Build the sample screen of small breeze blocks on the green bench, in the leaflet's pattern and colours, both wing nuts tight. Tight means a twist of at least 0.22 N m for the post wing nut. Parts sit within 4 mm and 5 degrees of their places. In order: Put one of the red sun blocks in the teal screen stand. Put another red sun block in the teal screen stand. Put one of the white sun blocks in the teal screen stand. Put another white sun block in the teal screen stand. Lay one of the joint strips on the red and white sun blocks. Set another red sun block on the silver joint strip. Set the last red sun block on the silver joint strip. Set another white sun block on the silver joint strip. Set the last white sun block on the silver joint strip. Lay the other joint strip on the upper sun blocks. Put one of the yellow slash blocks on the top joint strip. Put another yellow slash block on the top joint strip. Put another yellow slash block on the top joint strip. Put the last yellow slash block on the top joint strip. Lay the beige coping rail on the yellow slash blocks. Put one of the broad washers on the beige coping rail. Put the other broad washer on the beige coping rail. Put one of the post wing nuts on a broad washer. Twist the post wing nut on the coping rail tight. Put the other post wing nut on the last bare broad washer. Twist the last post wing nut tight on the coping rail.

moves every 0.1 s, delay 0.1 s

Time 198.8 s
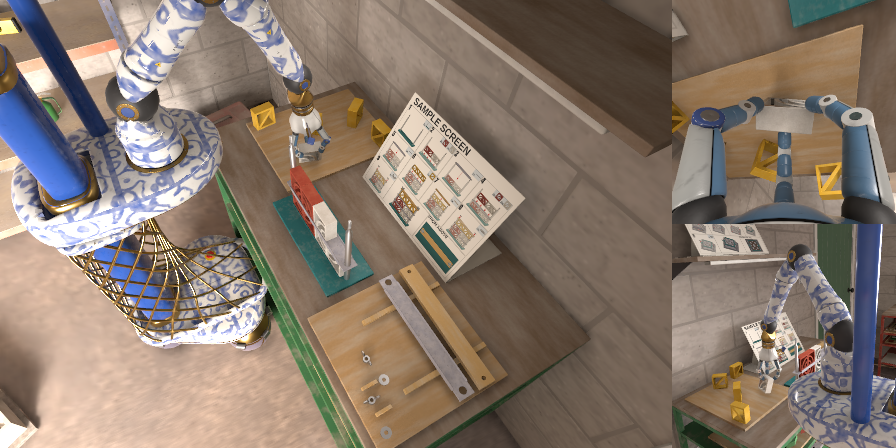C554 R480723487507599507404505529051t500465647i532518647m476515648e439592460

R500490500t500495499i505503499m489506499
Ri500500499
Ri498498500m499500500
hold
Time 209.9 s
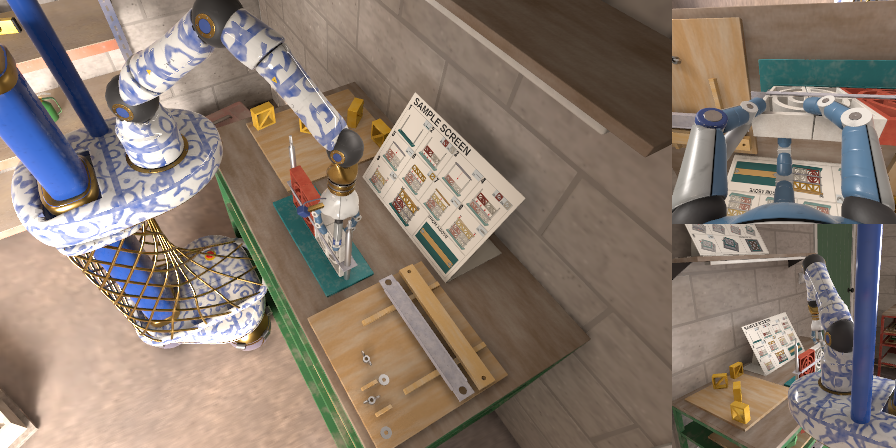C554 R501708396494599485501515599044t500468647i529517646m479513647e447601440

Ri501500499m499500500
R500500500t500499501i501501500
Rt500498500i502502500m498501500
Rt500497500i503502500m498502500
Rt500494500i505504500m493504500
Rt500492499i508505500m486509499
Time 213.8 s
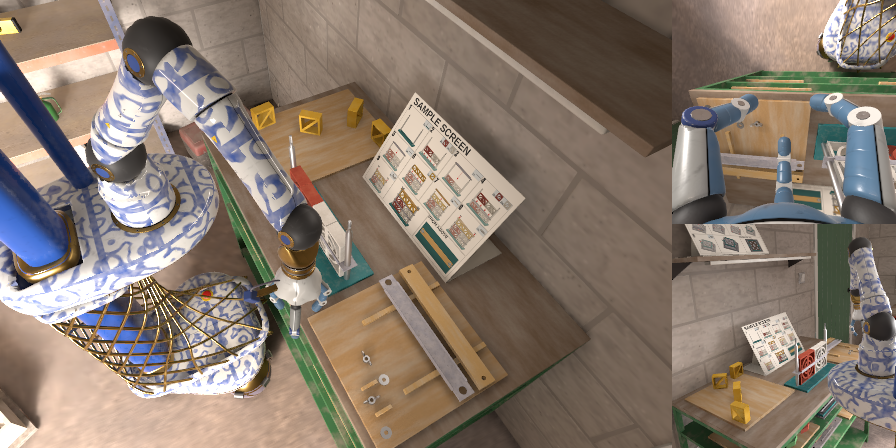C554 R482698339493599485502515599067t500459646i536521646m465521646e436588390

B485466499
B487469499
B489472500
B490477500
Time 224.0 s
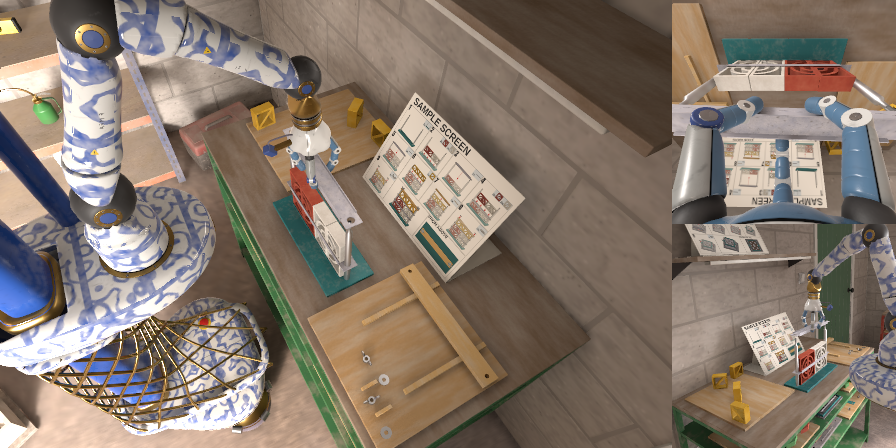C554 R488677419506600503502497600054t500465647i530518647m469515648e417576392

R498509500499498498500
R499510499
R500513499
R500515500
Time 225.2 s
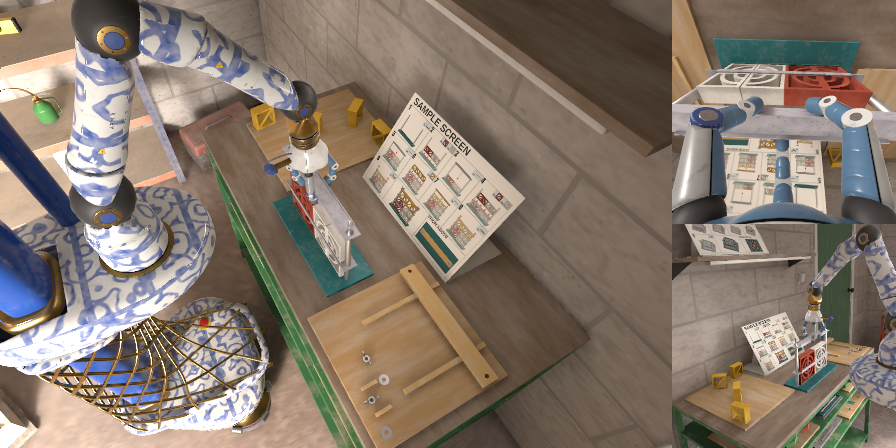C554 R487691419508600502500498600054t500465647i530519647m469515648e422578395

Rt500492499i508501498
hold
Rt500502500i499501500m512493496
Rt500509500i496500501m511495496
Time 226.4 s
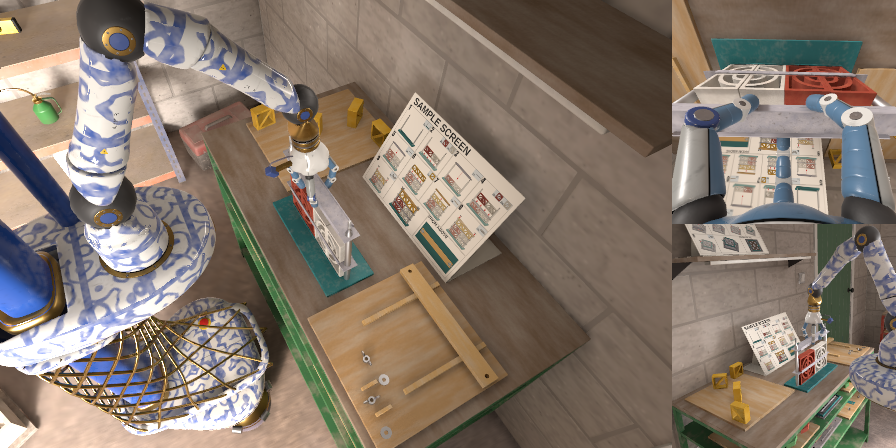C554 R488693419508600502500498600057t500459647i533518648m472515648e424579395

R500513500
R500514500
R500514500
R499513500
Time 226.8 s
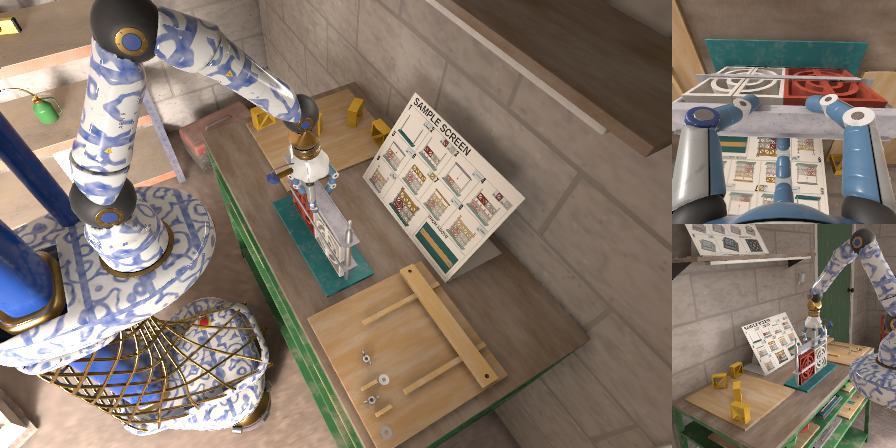C554 R488699419508600502500498600057t500460647i532518647m472515648e427581398

R500511500
R500509500
R500508500
R500506500
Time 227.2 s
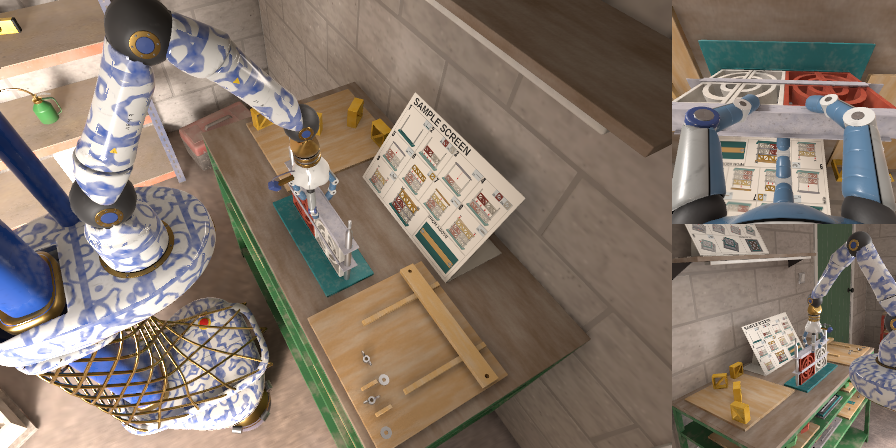C554 R488704419508600502500498600057t500460647i532518647m472515648e430583399

hold
hold
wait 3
Rt500502500i501501500m506496498
Rt500499500i499500500m501500500
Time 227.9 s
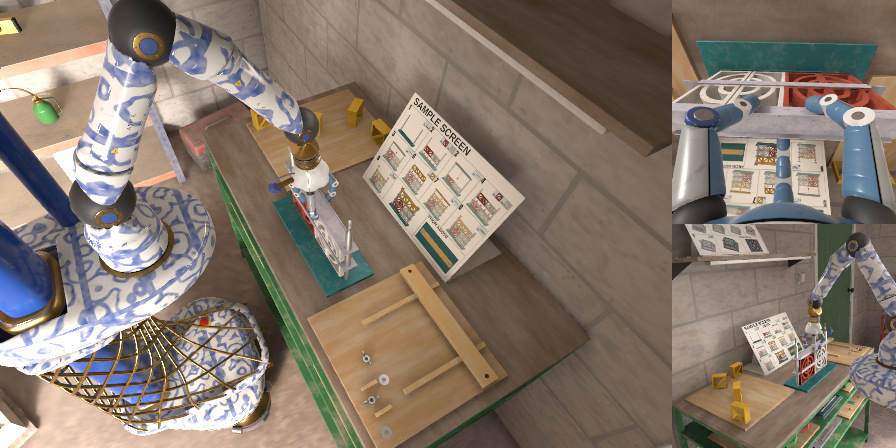C554 R488706419508600502500498600056t500461647i532518646m472515648e430584400

Ri501501500m499500500
Rt500498500i501501500m499501500
Rt500498500i502502500m498501500
Rt500497500i502502500m498501500
Rt500491500i508506500m491506499
Rt500488499i509506500m488508498
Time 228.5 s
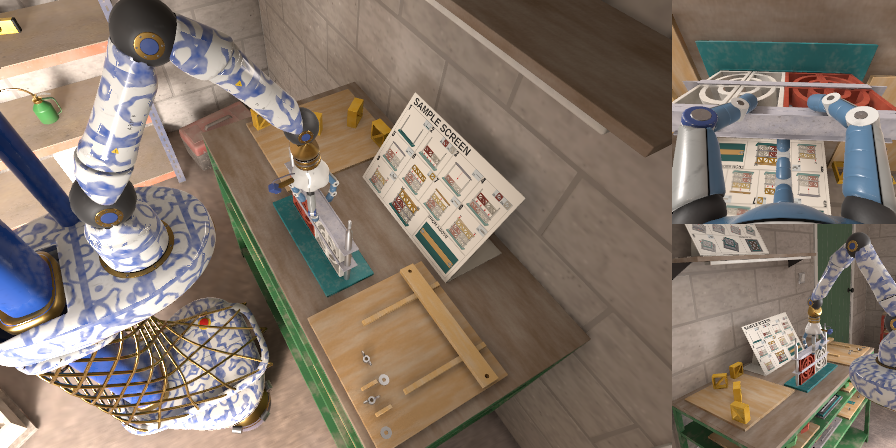C554 R488706419508600502500498600063t500457647i535519646m469517648e431584400

Rt500492499i506505500
R500500500t500499500i502502500m495503499
Rt500504500
hold
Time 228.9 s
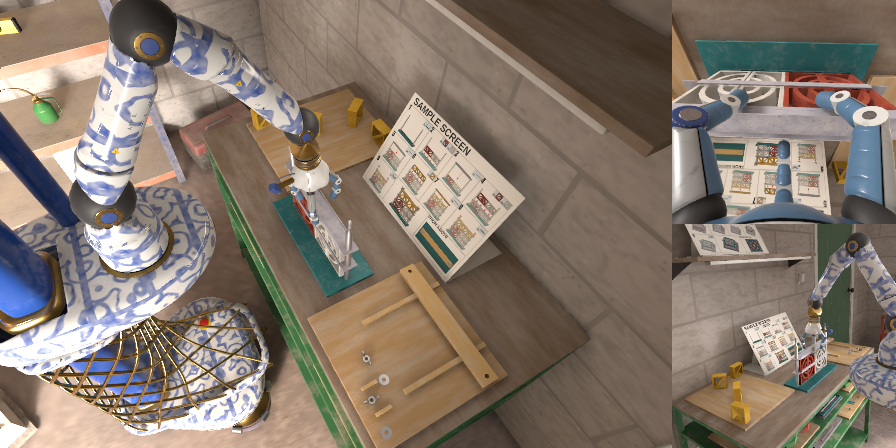C554 R488706419509600502500498600083t500448646i542524646m458524646e431584400

hold
hold
R499491500
R497483498
R485483492
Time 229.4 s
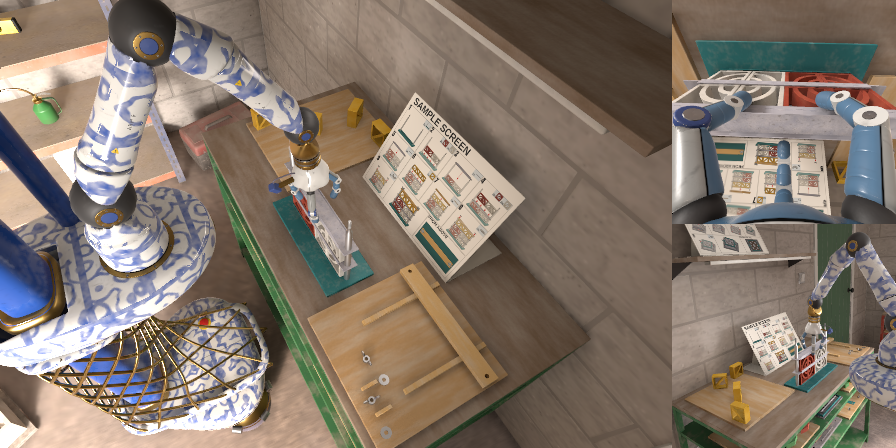C554 R488705419508600502500498600081t500451646i542524646m458524646e430583399

R472489485
R461491479
R455489475
R457479476
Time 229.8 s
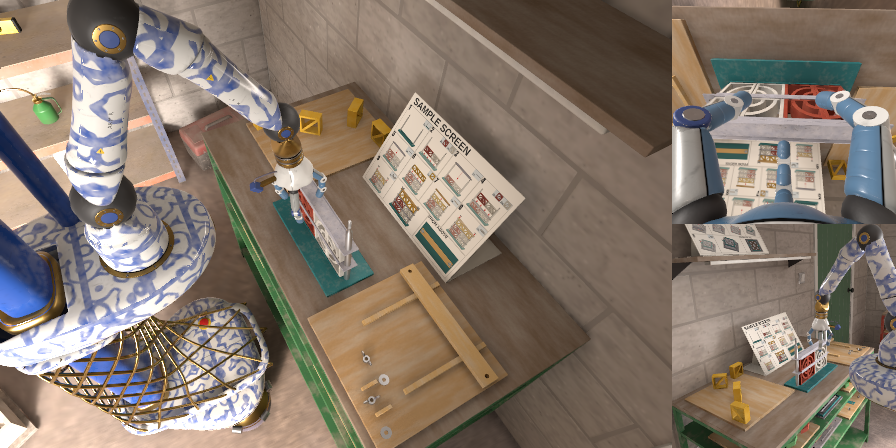C554 R476699413509600502500498600081t500451646i542524646m458524646e419577393

R461470479500500501500
R469468484
R478471488
R487478492
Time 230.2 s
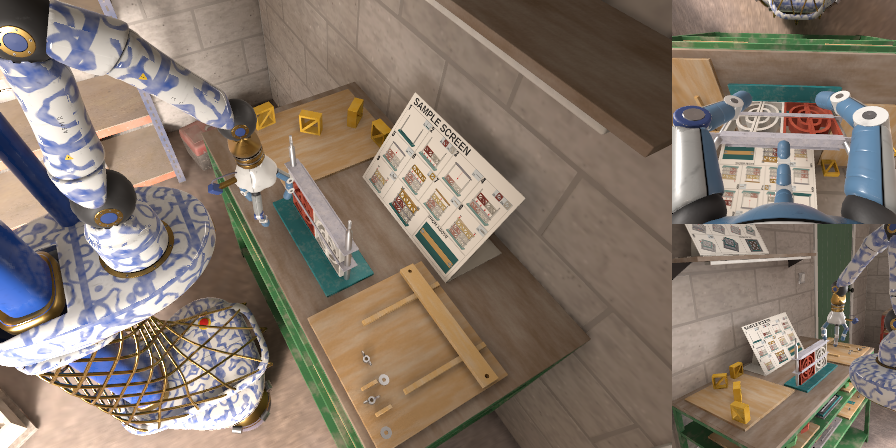C554 R460687404510599503500497600081t500451646i542524646m458524646e397571381

R492486495
R497493498
hold
hold
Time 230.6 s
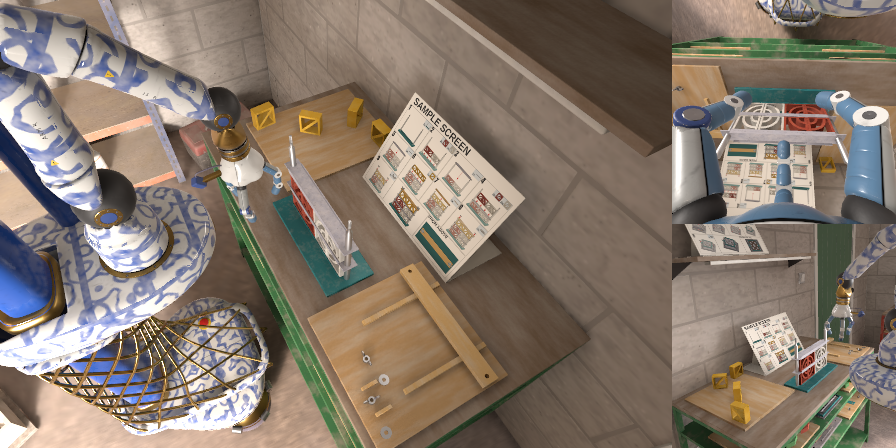C554 R455681401509600502500498600081t500451646i542524646m458524646e388571377

hold
hold
B502506500
B506516500
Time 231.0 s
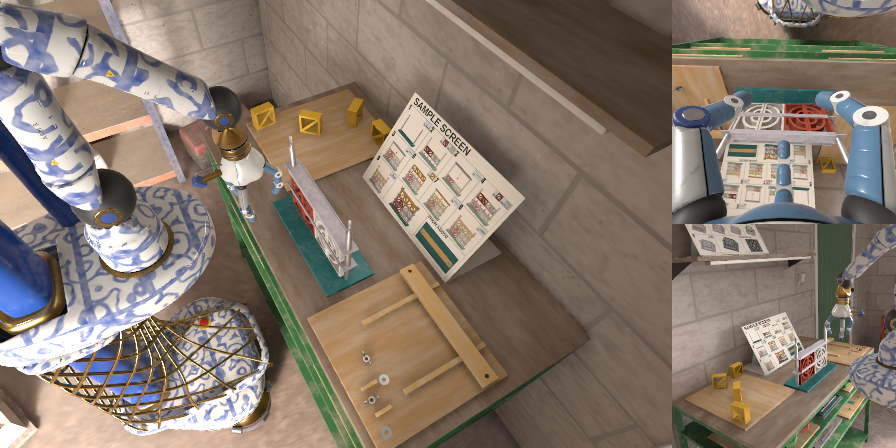C554 R455681401509600502500498600081t500451646i542524646m458524646e388571377

B510526500
B513536500
B516545500
B519552500
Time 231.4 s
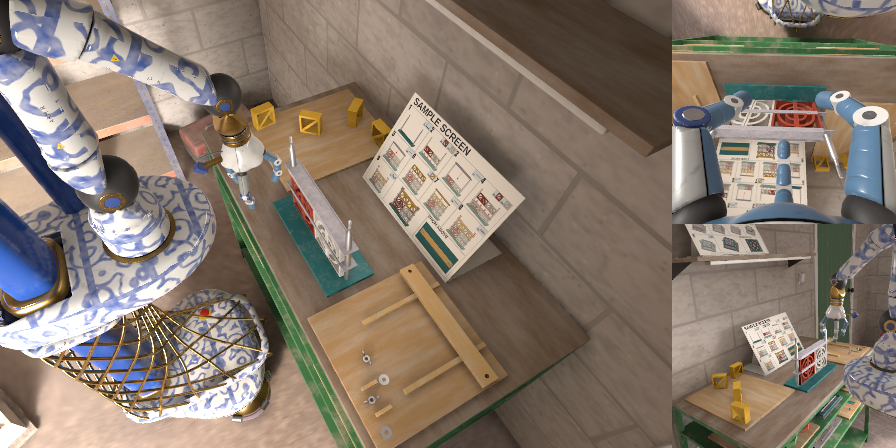C554 R454681413508600502500498600081t500451646i542524646m458524646e387571388

B521557500
B521559501
B521559501
B521558500
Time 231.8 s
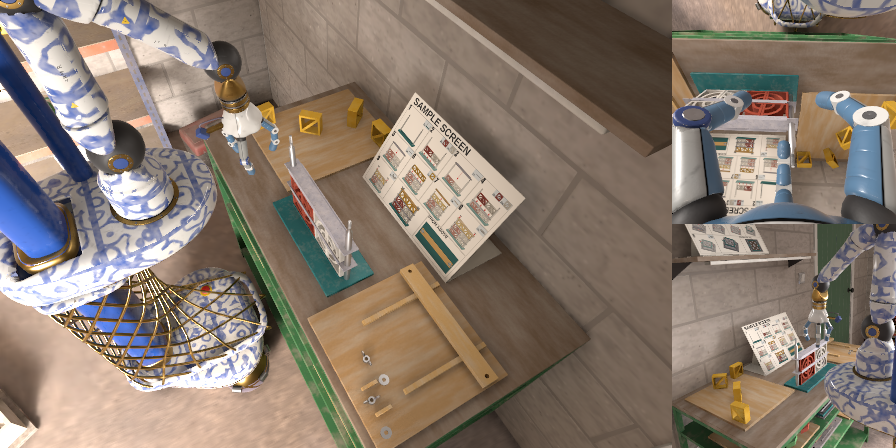C554 R450681439509600502500498600081t500451646i542524646m458524646e383571414

B520555500
B518549500
B515541500
B511531500
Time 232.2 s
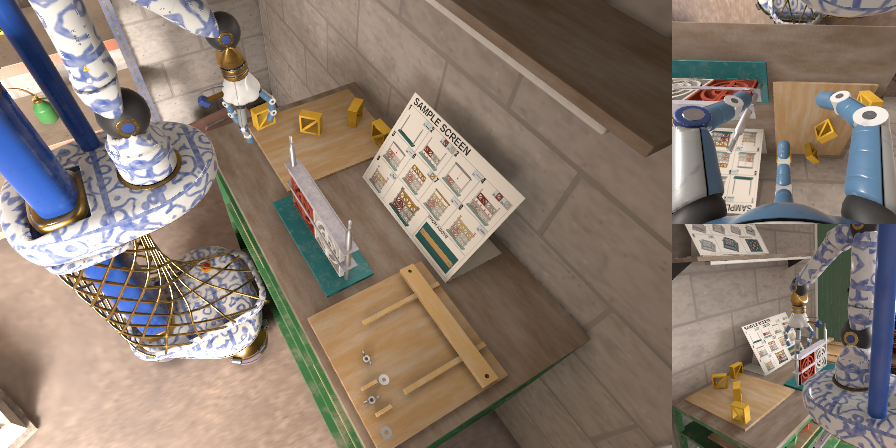C554 R446681464509600502500498600081t500451646i542524646m458524646e379571439

B507521500
B504510500
hold
hold
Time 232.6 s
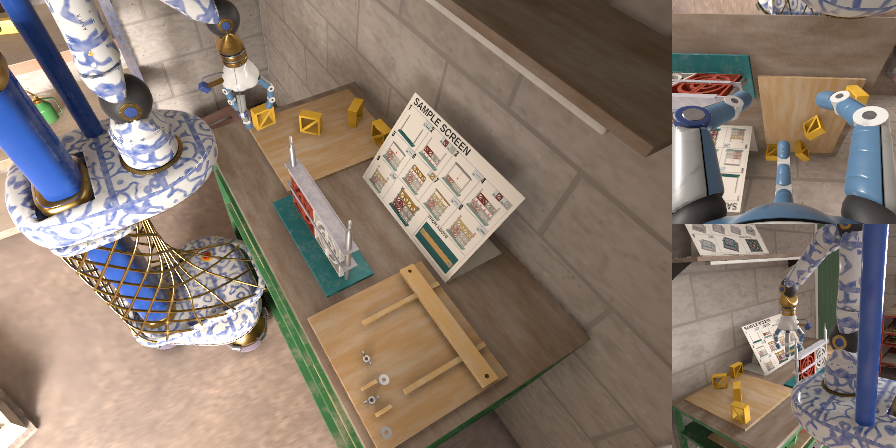C554 R444681475509600502500498600081t500451646i542524646m458524646e378571450

hold
hold
hold
R509503507500503500500t500502500i499499500m502499500
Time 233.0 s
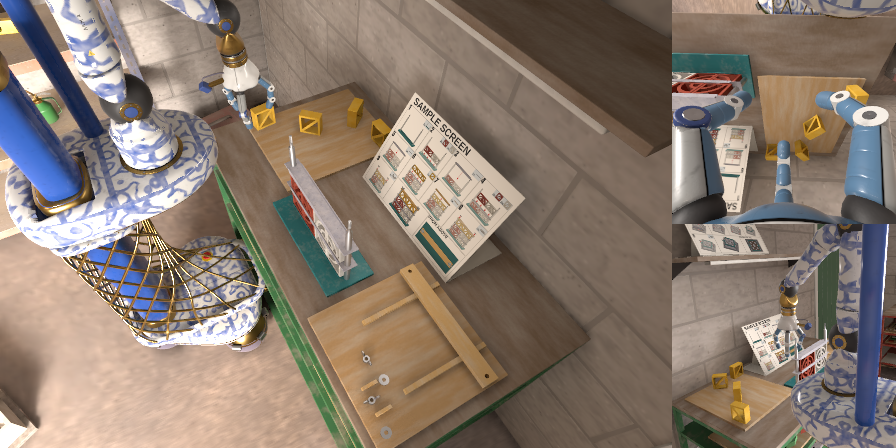C554 R445681474509600502500498600081t500451646i542524646m458524646e378571450

R519508517500507500500t500505500i496497500m504498500
R530512527500511500500m504498500
R538515534501514500500t500505500i496498500m504498500
R544518539501517500500i496498500m504498500
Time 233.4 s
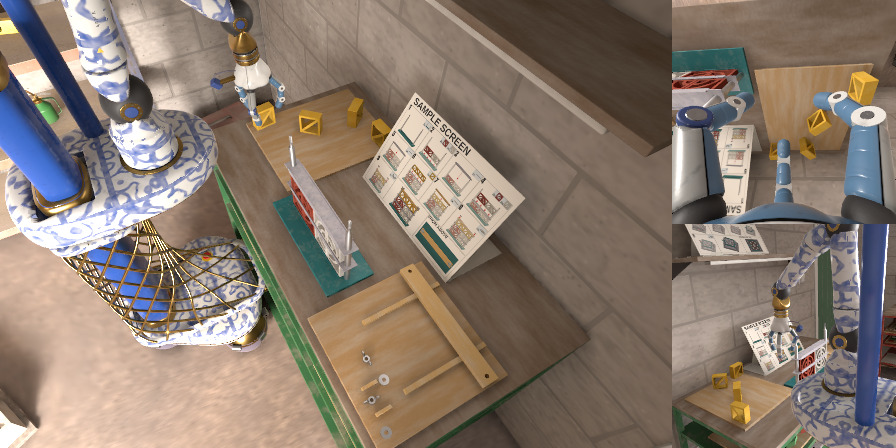C554 R452684481508600501510498600074t500455646i539522646m461523647e388571456

R548519542501518500500t500512498i485492497m515491497
R549520544501518500500t500502500i498499500m502499500
R548520543501518499500
R548519543501518499500
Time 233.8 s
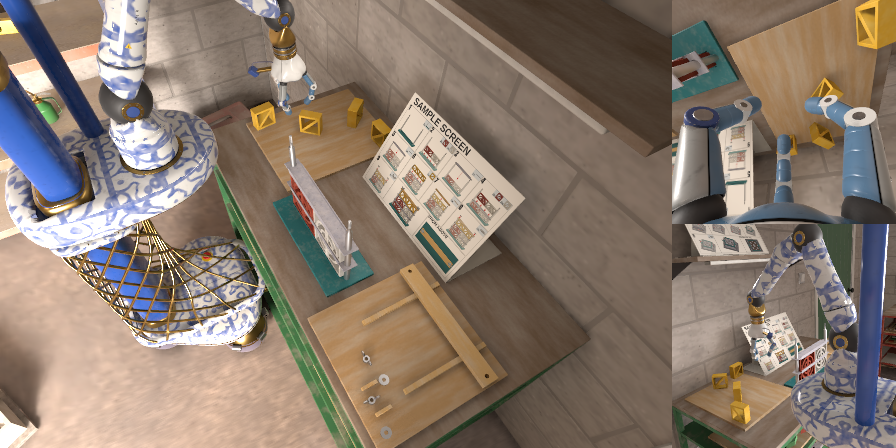C554 R473692499506600499536499593054t500464645i529517645m470517645e412579472

R548519543502519499500
R549520543502519499500
R549520543501518499500
R547519541501517498500i501500500
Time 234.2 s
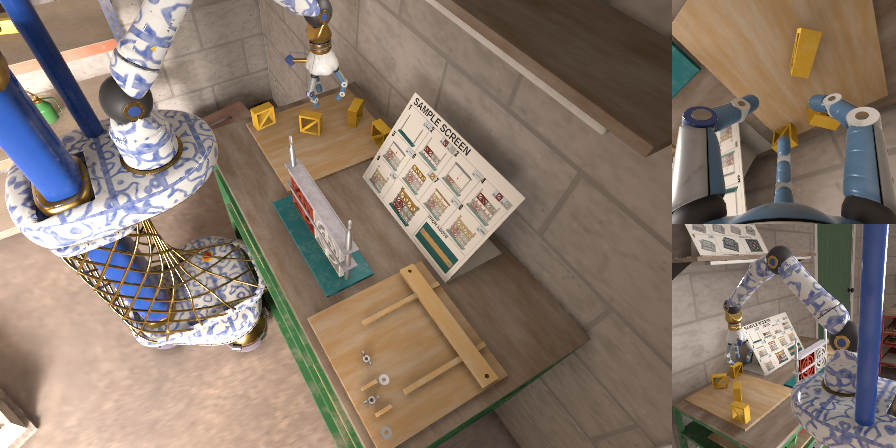C554 R493701519505600498561499580065t500460646i535520646m465520646e429596487

R543518538502516498500
R532521529502512499500
R520525517501507499500
R510523508501503498500
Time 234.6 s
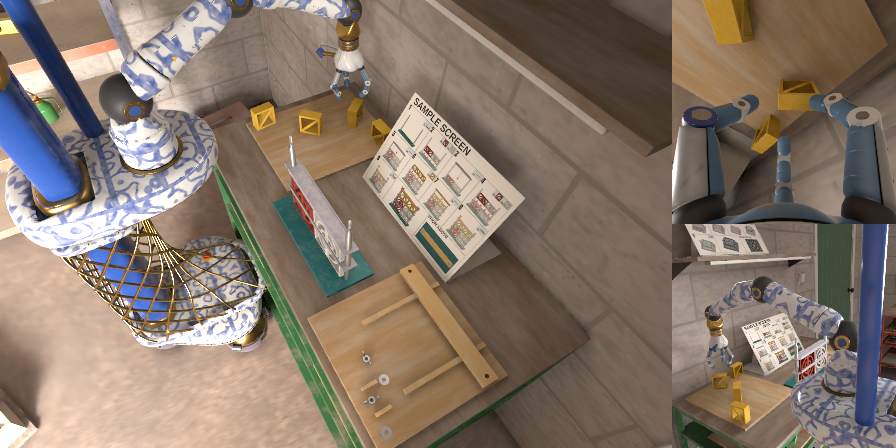C554 R511710535503600497577499564065t500460646i535520646m465520646e442621498

R503517502501501498500
R501509500
hold
hold
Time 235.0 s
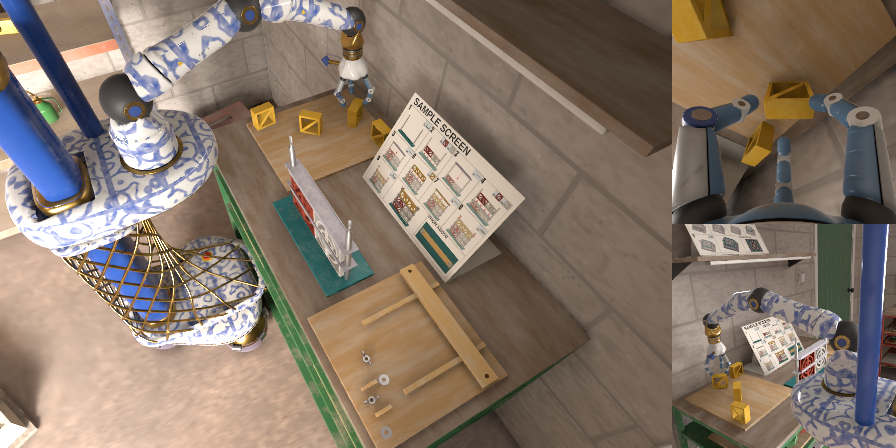C554 R513718537505600498579498561065t500460646i535520646m465520646e444628499

hold
hold
R501506504
R502511507500499500500
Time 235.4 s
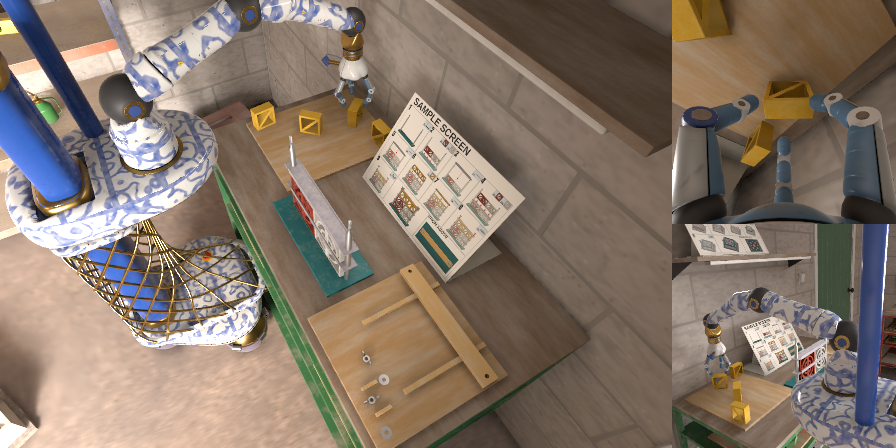C554 R514718537505600498579497561065t500460646i535520646m465520646e444628499

R502513506
R501511503500499500500
R500510501
R500508500
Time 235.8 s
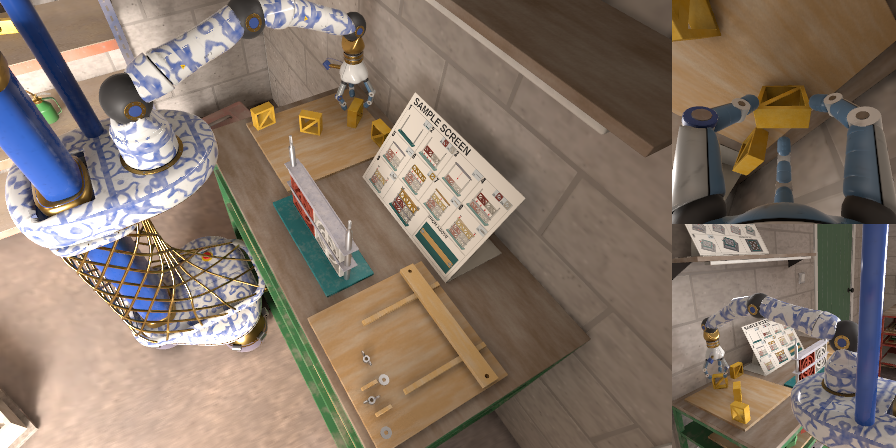C554 R514723539505600498578498562065t500460646i535520646m465520646e446633501

R500505500
hold
R500500500
hold
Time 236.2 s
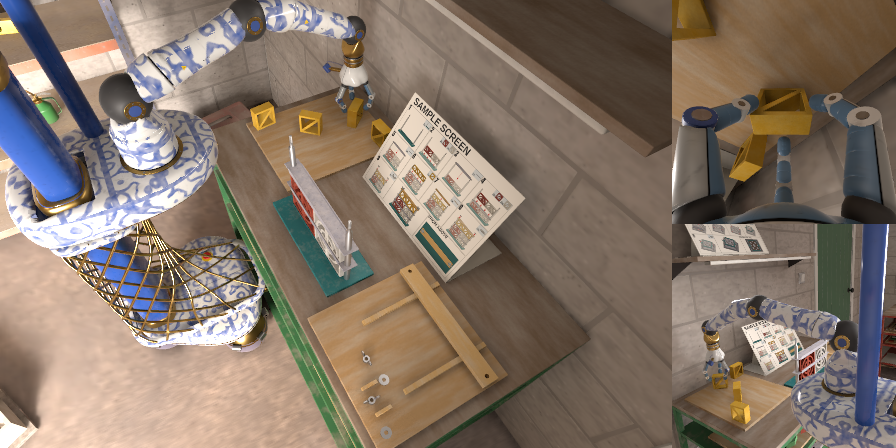C554 R514725539505600498578497562065t500460646i535520646m465520646e446635501

hold
Rt500508500i492496500m509495500
Rm510494501
Rm510494500
Rm510494500
hold
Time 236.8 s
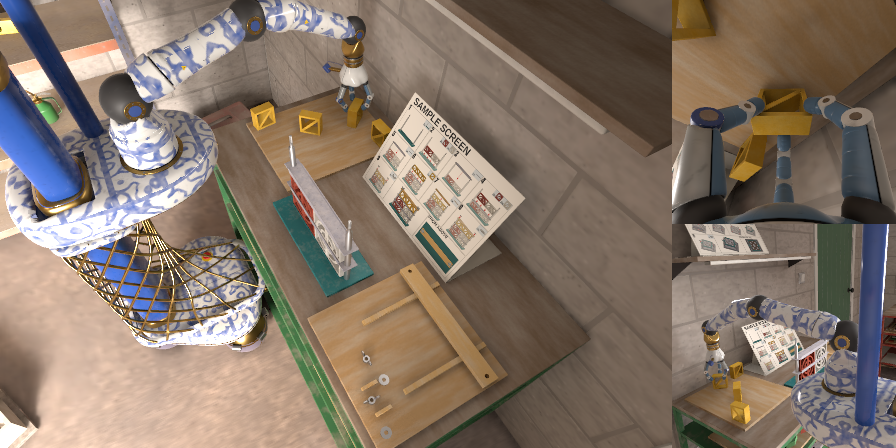C554 R514725539505600498578497562049t500467646i529517646m473515647e446635501

Rt500502500i498499500m511494498
Rt500503501i496499501m513493497
Rt500504501m514492496
Rt500505500i493500500m515491494
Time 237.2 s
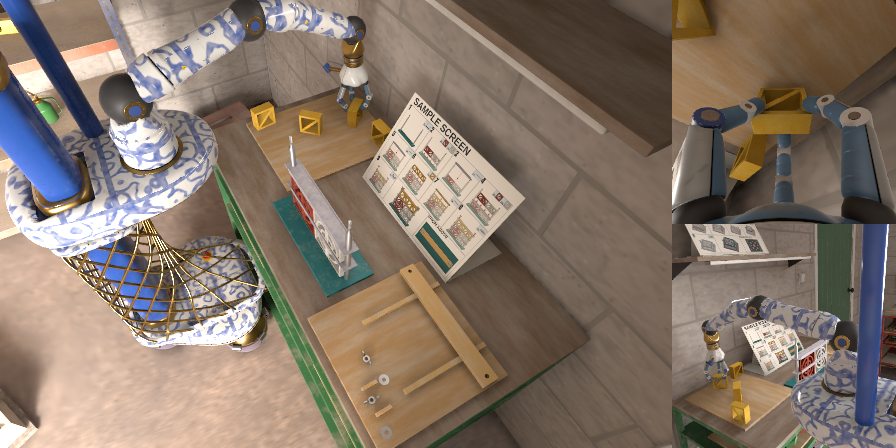C554 R514725539505600498578497562046t500467647i530515647m477514648e446635501

Rt500505499i491501498m516490493
Rt500506497i490501496m515490493
hold
R500499500
R500489500
R500476500
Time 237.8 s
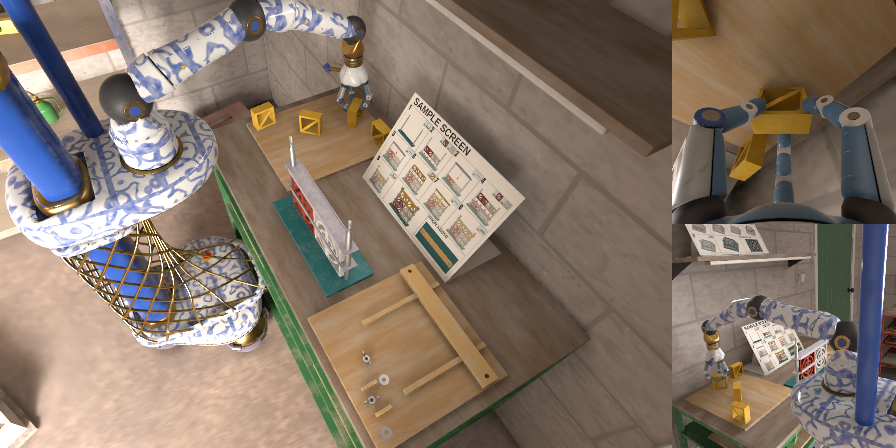C554 R514725539505600498578498562045t500468647i528515646m477513648e446635501

R500460500
R499449498
R496448486500497500500
R492455470500492501500
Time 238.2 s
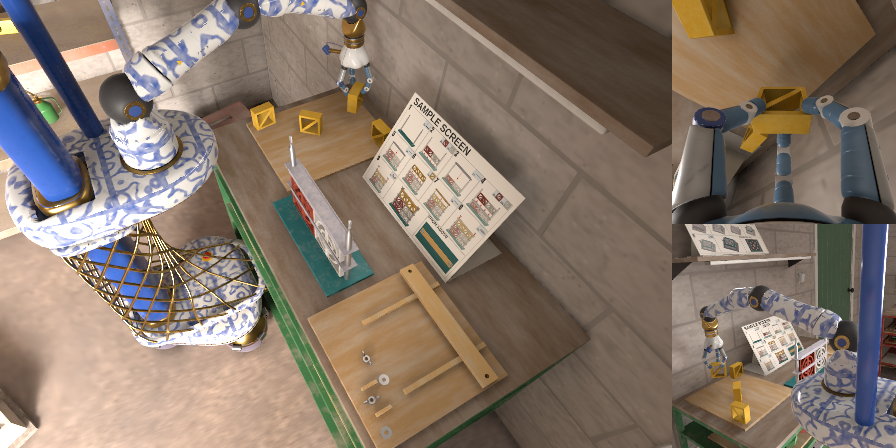C554 R514707538505600498578497563045t500468647i528515646m477513648e444626499

R487467454500488501500
R484479443499485501500
R482484439499484501500
R482485438499484501500e481463467
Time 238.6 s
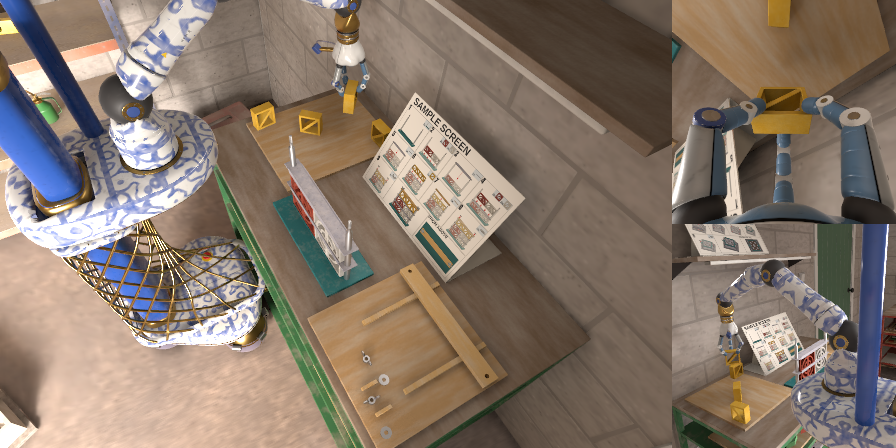C554 R508694517506600500564497577045t500468647i528515646m477513648e437604488

R482485438499484501500e481468468
R482485438500484501500e482473466
R483486438500484501500
R483486438499483501500
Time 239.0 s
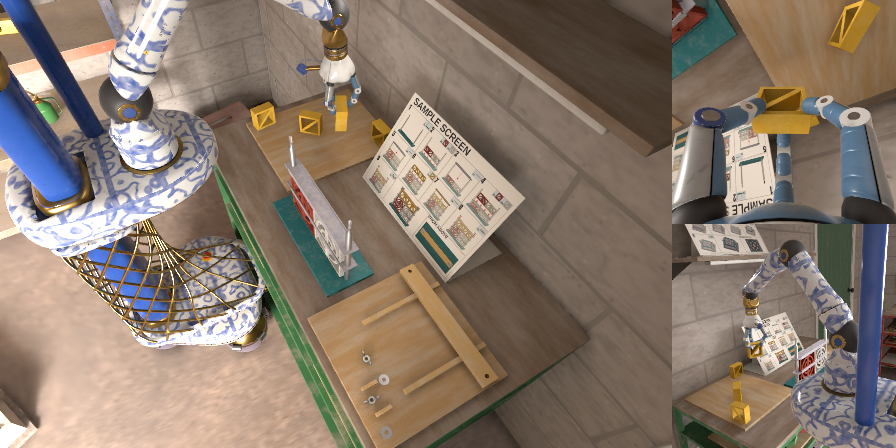C554 R501688490506600501543496590045t500468647i528515646m477513648e429589472

R482485438499483501500
R482485438499484501500
R483486439499484501500
R483487442499485501500
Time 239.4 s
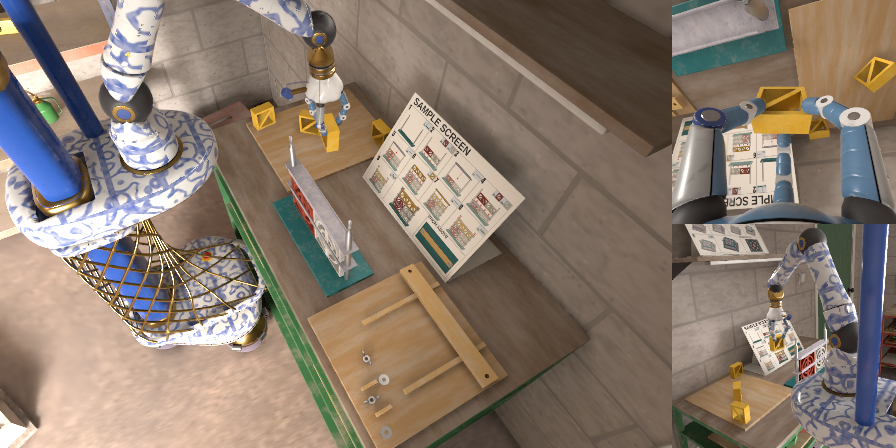C554 R493681463506600502519497598045t500468647i528515646m477513648e419581459

R482491451499488501500
R480497462499491501500
R477505476500495501500
R475510487500498501500
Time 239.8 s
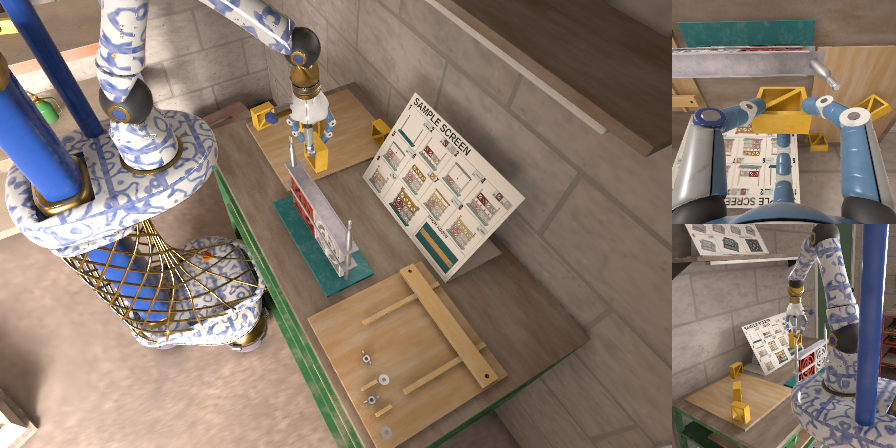C554 R485679443505600503502497600045t500468647i528515646m477513648e412577451

R479510493
R485508496
R492504498
hold
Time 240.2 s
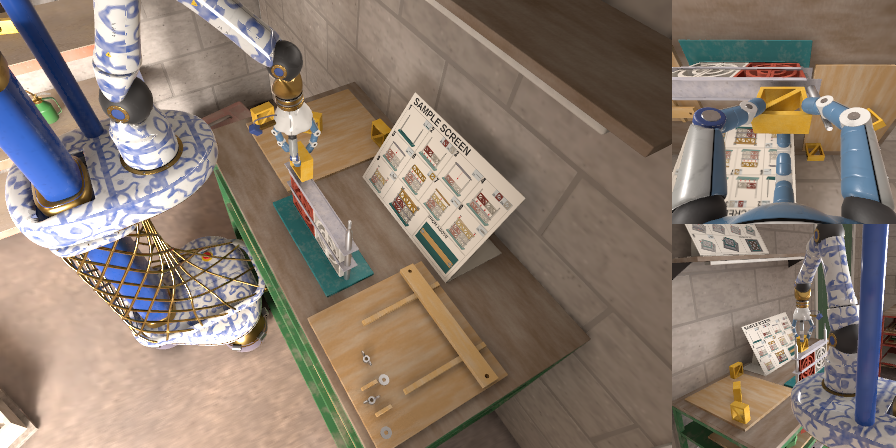C554 R477683440504600503501497600045t500468647i528515646m477513648e408576450

hold
R500500500
hold
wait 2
R497504503500500497500
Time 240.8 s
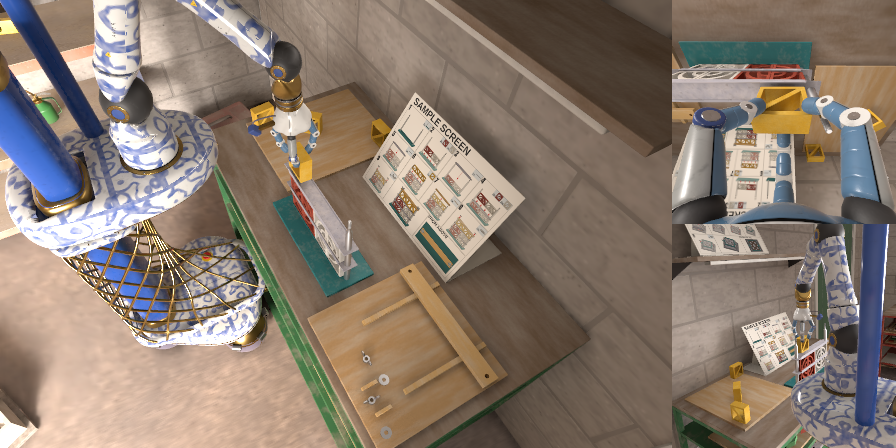C554 R477683440504600503501497600045t500468647i528515646m477513648e408575450

R495508505501501496500
R495508505501501497500
R497507503501500498500
R498507501
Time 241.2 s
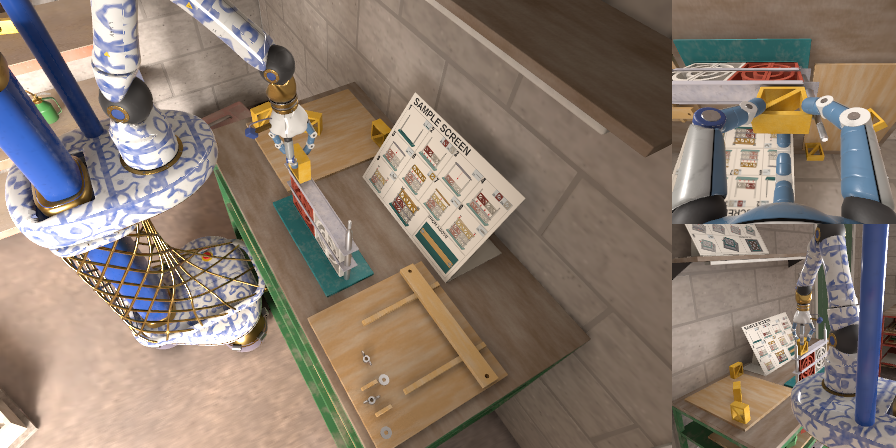C554 R475686442508600503502496600045t500468647i528515646m477513648e406575450

R499506500
R500503501
hold
R499500500
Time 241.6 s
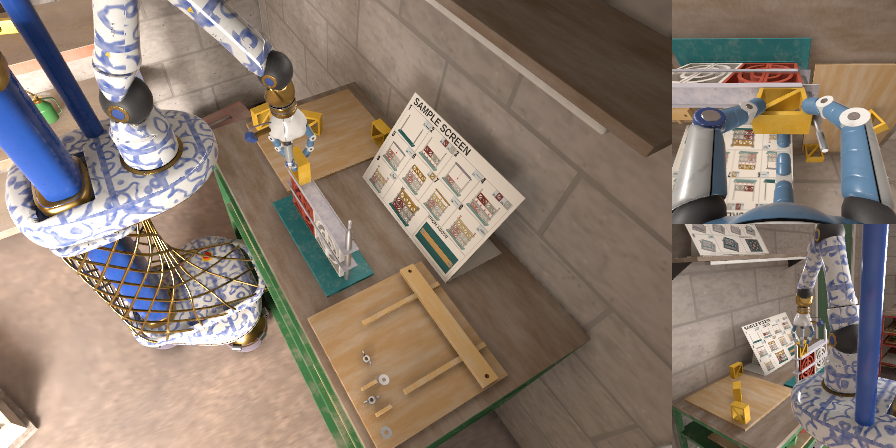C554 R475689442509599504502496600045t500468646i528515646m477513648e407575450

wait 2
Rt500500501i500500501m502499499
R500500500t500499500i500500501m501500500
Ri501501500m499500500
Rt500499499i501501499m500500499
